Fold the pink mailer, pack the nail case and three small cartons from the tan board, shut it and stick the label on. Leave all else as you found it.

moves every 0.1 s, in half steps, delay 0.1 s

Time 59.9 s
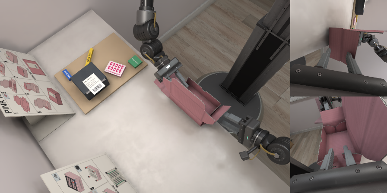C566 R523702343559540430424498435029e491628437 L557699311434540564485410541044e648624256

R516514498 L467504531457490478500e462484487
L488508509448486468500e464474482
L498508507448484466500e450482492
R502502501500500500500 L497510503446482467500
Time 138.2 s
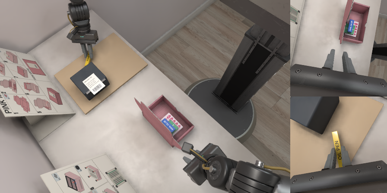C566 R414705392495590457401501513015e468625450 L520678271473591532575500566023e597607232

R518426466467470484500
R522446457458464480500e470474450
R522458457458464480500e460468426
R517468469467472484500e459466416
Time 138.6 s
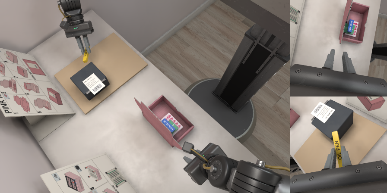C566 R418690385518575436402513488015e462617444 L521678271473591532575500566023e597607232

R514476476474480488500e468474415
R510482483481486490500e475476420
R506484484482488494500e482482432
R504482484482486494500
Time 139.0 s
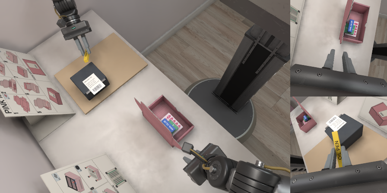C566 R420686381529564429404516475015e457613431 L521678271473591532575500566023e597607232

R515480478475478490500
R525476471467470484500
R541472460462464483500
R555472448463460485500
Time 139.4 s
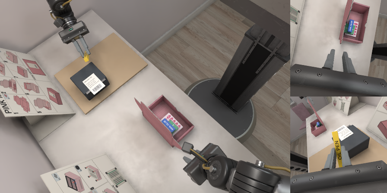C566 R423681376545547424411516457015e455611422 L521678271473591532575500566023e597607232

R573478438468462490500
R586488432478466495500
R593502430491476504500
R596512432502484514500
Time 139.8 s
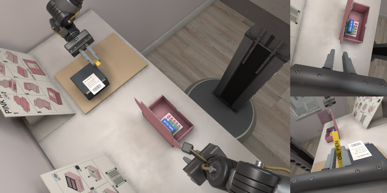C566 R437678363566530431426510434015e456614415 L520678271473591532575500566023e597607232

R598522439511492520500
R599526443519496524500
R595526444523498525500e518524570
R591526443524502527500e515520550
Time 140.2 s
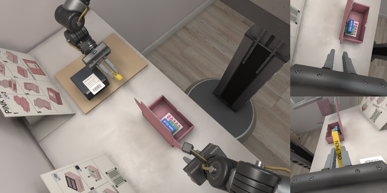C566 R457682350565544438429506430015e456614425 L521678271473591532575500566023e597607232

R592528441524504527500
R592528441524504527500
R591528443524502527500
R593530443524502527500
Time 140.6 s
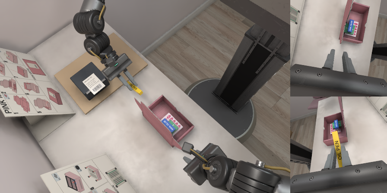C566 R475688338554564446427505432015e459618430 L521678271473591532575500566023e597607232

R593530443524502527500
R593528443524502527500
R593526443524500527500e507518393
R591526443521500525500e514516379
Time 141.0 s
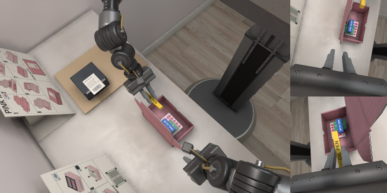C566 R493694326541581458425503433015e459623418 L521678271473591532575500566023e597607232

R576522451518502522500
R559516464515502517500
R532508479509500510500
R513502493
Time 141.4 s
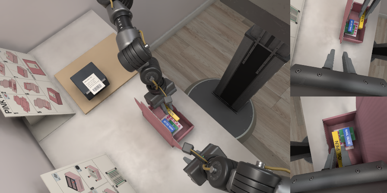C566 R508698317529590468425500434015e462626396 L521678271472591532575500566023e597607232

hold
R499500502500500500500
hold
R500508500
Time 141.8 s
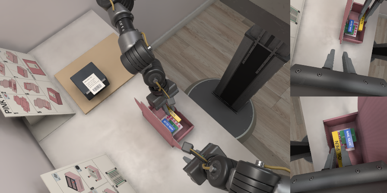C566 R508698316528591468425500434015e463626393 L520678271473591532575500566023e597607232

R502528499
R502542501
R502544501
R500536500
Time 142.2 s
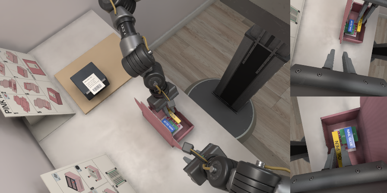C566 R508704316528591469425500434015e465628393 L521678271472591532575500566023e597607232

R500528500
R500518500500502500508
hold
hold
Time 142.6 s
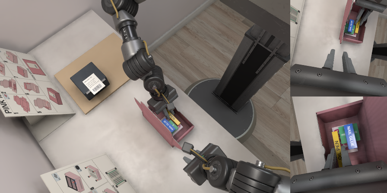C566 R508709316528591468424500434015e466632394 L521678271472591532575500566023e597607232

hold
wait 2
R500498500 L500498500
R500486500e499482498 L500486500e500486500
R500468500e499464498 L501468502e500468500
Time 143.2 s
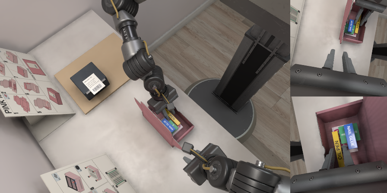C566 R508709316528591468424500435023e466631394 L521678271473591532575500566023e597606232

R500452500e500452500 L501452502e500452500
R501444502e498450501 L502444501e499448498
R501446502e498450501 L500444500e499450498
R500450500e498452499 L500450500e500452500
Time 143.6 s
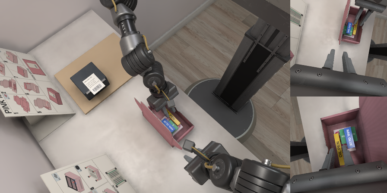C566 R508700316528591468424500435023e466624394 L521670271472591532575500566023e597599232

R500458500e500456500 L500458500e500456500
R500468500e504462499 L500470500e501464502
Le501480502
R502496499
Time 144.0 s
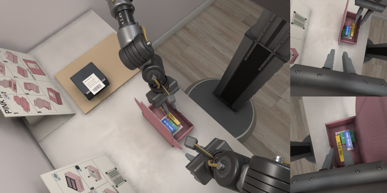C566 R508691316528591468424500435023e466613394 L521660271472591532575500566023e597589232

L500500500
hold
hold
R499496502501502498504 L501500502
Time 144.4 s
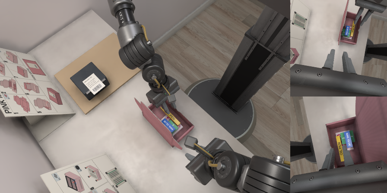C566 R508691316528591468424500435023e466614393 L520660271473591532575500566023e597589232

R491476513508520483500 L499504504
R481456522518540466508 L497510505
R472444526524552457500 L495514505500498500500
R471448524523554455505 L496516507
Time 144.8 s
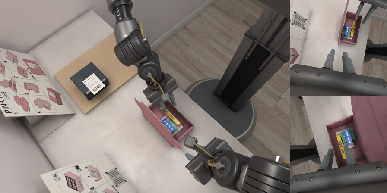C566 R507687318534589469417512445031e465612396 L520661272472591532575500566023e597589232

R468454521523554455500 L496514507502498499500
R469460516525552452504 L497514505
R468466511525550452500 L497514505500498500500
R464470505523550453505 L497516505
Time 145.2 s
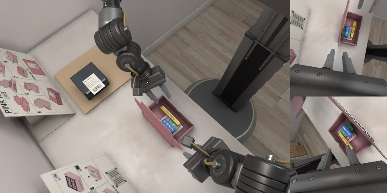C566 R500676323551579467414550487040e462610406 L519665273472590532575499567023e596592233

R460474504523550453500 L495514505499498498500
R457476503522550451504 L495514505501498498503
R457480501522550451500 L496514507
R454482500522550451504 L498514507500498500500
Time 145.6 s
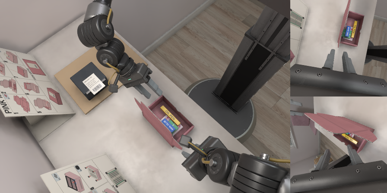C566 R492671324563566459438575524049e462611411 L518668274473591532574498568026e594594235

R454482498522550451500 L497514505500498500500
R456482497522550451505 L497514505
R453484496522550451500 L495514505502498499500
R453484496521550453500 L495514505
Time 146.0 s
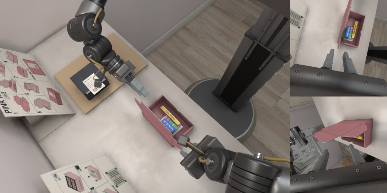C566 R482668323566550445479583551058e464615416 L518671275473591532573498568026e594596236

R460486498517542462500 L495514505500498500500
R471490499513530472500 L497512505500498500500
R484494500506516484500 L499508504
hold
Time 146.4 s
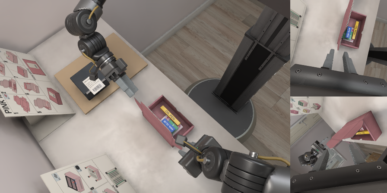C566 R475665323562542434512579561058e466617419 L517673276472591532572497569026e593597237

hold
hold
hold
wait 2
L502498499
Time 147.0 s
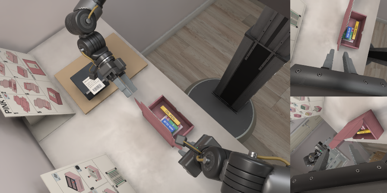C566 R475665323561540432516578561058e466618420 L517674277472591532572497570026e593598237

hold
hold
hold
R515508486 L494522508498502501497
R528516472e507512486 L488544516
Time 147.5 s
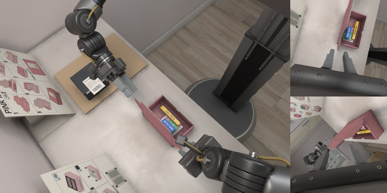C566 R475665323561541432516578561058e466618420 L517673276472591532572497570026e593598237

R536522464499500502500 L483558521498502501497
R532520463499500502500 L483552515
R534522464 L490534511501500502497
R532520465
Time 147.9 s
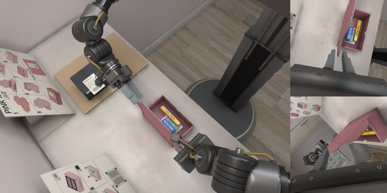C566 R481669317561541432515578560058e468621416 L514683280473591532573498569020e590603241

R530518472 L501500502500500500497
R522512480
R510508489 L500500500500500500497
R503502495497498503500
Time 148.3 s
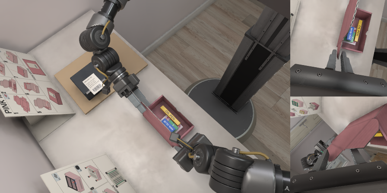C566 R486673311561541432515578560058e471624411 L514685280472591532573498569014e589604242

R501500502484490519500 L500500500500500500497
R503500505468480535500
R508504508462474543500 L500498500500500500497
R511508510463474541500
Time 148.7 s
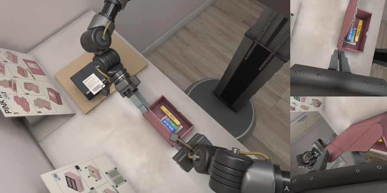C566 R487673311561541432501585552058e470624412 L514685280472591532573498569006e589604242

R511514510468478535500
R511520510473482530500
R508528508479486522500
R508532508482488519500
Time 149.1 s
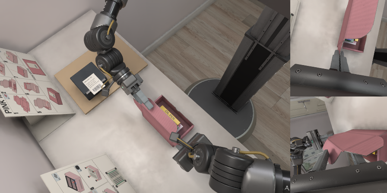C566 R489676312561541432470591528059e470624414 L514685280472591532573498569001e589604242

R511538512478484526500
R516540514472480534500
R509536510479484524500
R501528502492494508500
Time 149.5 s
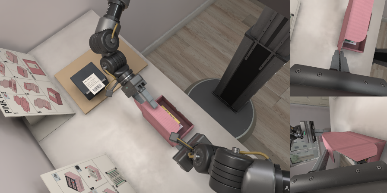C566 R491682314561541432454588511059e471625415 L514685280472591532573498569001e589604242

R495520497505502497500
R497514497510506491500
R499502498502500499500
R501486502496496507500
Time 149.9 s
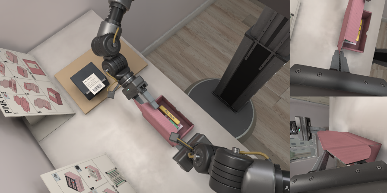C566 R491686314561540432453588510059e472626413 L514685280472591532573498569001e589604242

R495466497510506491500e490486511
R488452493531522467500e490486509
R482450501536524462500
R477456516527518470500
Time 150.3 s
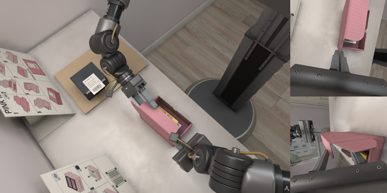C566 R490680314561541432460590518058e471624414 L514685280472591532573498569001e589604242

R464456536521512478500
R453454549516510483500
R445458558508498498500
R449466557499484513497
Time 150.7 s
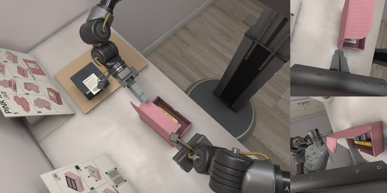C566 R483671320561541432479591537058e468620420 L514685280472591532573498569001e589604242

R464482538492468531496
R484498519487458545500
R497508503485452552500
R498512501485450552500 L502500499
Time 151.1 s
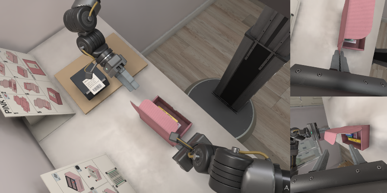C566 R476667328564550441457586527058e462610420 L513685280472591532573498569001e589604242

R498512499483450552500
R496512499483452552497
R496510499485452552500
R496510499485452552497
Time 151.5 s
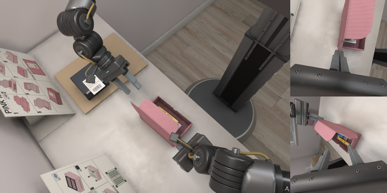C566 R475670328560567456425566498051e458602412 L514685280472591532573498569001e589604242

R495510497483452552500
R493512498483452552497
R493510498485452552500e491472488
R493508496484452550497
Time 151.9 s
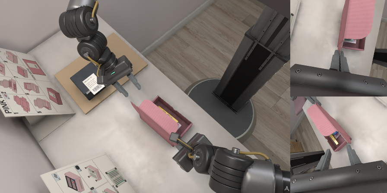C566 R474672328546582466413534464045e456597409 L514685280472591532573498569001e589604242

R493506496486462541500
R495504497491472529497
R496502499494484518500
R499500498498494507497
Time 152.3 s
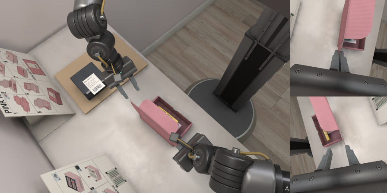C566 R473673327530590468421505439039e455594408 L514685280472591532573498569001e589604242

hold
R502500499500502500497
hold
R501500502500500500497
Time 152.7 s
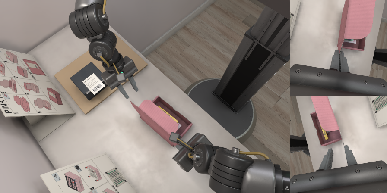C566 R473673327527591468422501437033e455594408 L514685280472591532573498569001e589604242

hold
R499506496502498499497
R494526477502488499500
R492544461501482498497
